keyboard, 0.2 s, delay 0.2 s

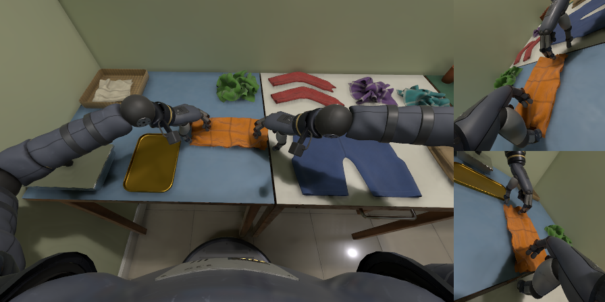R 129 487 351, -10 99 9, -73 -13 67, 54, tips 15 13 124, 24 82 126, 7 82 126, -10 40 66, -21 39 59. L -98 487 383, 10 99 9, -73 13 -67, 54, tips 15 -12 124, 24 -82 125, 7 -82 125, -10 -40 66, -21 -39 59. Base. Head 0 57. Camera 515, 0 84 54, 100 0 0

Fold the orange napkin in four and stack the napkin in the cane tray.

R> a4 r4 w14 q6 l1 z6 L> d3 r4 w10 e6 z5
